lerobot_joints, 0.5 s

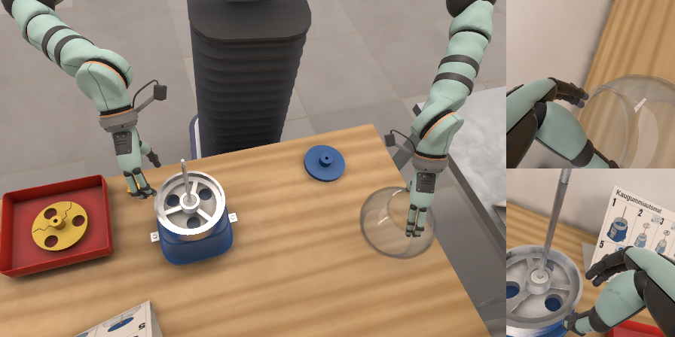R joints 28 56 -30 108 60 -69 81, 516 -255 206, 8 33 -94, 98 -19 2, 51, tips 13 8 105, 18 71 105, 3 71 105. L joints 59 51 -72 72 59 -44 41, 618 281 134, 9 19 -98, -95 32 -3, 81, tips 13 16 101, 18 -93 102, 4 -91 105. Torso joints 316. Camera 862 -159 825, -48 14 -86, 15 99 8
{"right_j1.pos": 28.4, "right_j2.pos": 56.3, "right_j3.pos": -29.9, "right_j4.pos": 107.7, "right_j5.pos": 59.8, "right_j6.pos": -69.4, "right_j7.pos": 81.2, "right_grip.pos": 63, "right_thumb_x.pos": 13.1, "right_thumb_y.pos": 7.8, "right_thumb_z.pos": 104.8, "right_index_x.pos": 17.7, "right_index_y.pos": 70.8, "right_index_z.pos": 105.3, "right_middle_x.pos": 3.1, "right_middle_y.pos": 71.1, "right_middle_z.pos": 105.2, "left_j1.pos": 59.4, "left_j2.pos": 51.0, "left_j3.pos": -71.7, "left_j4.pos": 72.1, "left_j5.pos": 59.3, "left_j6.pos": -44.0, "left_j7.pos": 41.2, "left_grip.pos": 100, "left_thumb_x.pos": 12.9, "left_thumb_y.pos": 16.0, "left_thumb_z.pos": 100.8, "left_index_x.pos": 17.6, "left_index_y.pos": -92.6, "left_index_z.pos": 102.2, "left_middle_x.pos": 3.8, "left_middle_y.pos": -91.1, "left_middle_z.pos": 105.2, "t1.pos": 315.9}

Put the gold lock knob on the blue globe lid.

{"right_j1.pos": 16.4, "right_j2.pos": 62.6, "right_j3.pos": -32.7, "right_j4.pos": 110.9, "right_j5.pos": 49.8, "right_j6.pos": -64.6, "right_j7.pos": 71.1, "right_grip.pos": 63, "right_thumb_x.pos": 12.9, "right_thumb_y.pos": 8.2, "right_thumb_z.pos": 104.8, "right_index_x.pos": 17.7, "right_index_y.pos": 70.6, "right_index_z.pos": 105.3, "right_middle_x.pos": 3.1, "right_middle_y.pos": 70.8, "right_middle_z.pos": 105.2, "left_j1.pos": 59.3, "left_j2.pos": 50.8, "left_j3.pos": -71.7, "left_j4.pos": 71.8, "left_j5.pos": 59.1, "left_j6.pos": -43.8, "left_j7.pos": 41.2, "left_grip.pos": 99, "left_thumb_x.pos": 13.6, "left_thumb_y.pos": 5.4, "left_thumb_z.pos": 103.9, "left_index_x.pos": 17.1, "left_index_y.pos": -80.8, "left_index_z.pos": 105.8, "left_middle_x.pos": 4.6, "left_middle_y.pos": -81.5, "left_middle_z.pos": 106.7, "t1.pos": 315.8}
